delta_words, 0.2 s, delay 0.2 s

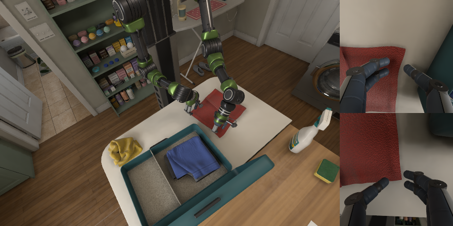R 36 838 618, 1 100 2, -73 2 -68, 29, tips 0 -23 146, 12 22 147, -12 22 147. L 174 837 469, 1 100 1, -74 1 -67, 27, tips 0 23 145, 12 -22 147, -12 -22 146. Base. Camera 895, -11 81 58, 99 13 0

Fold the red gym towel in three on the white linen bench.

R left 3 down 3 near 3 tipleft 1 open 1t500500500i500500500m500500500 L left 3 down 4 near 3 tipleft 1 open 1t500501500i500500500m500499500 B500500500
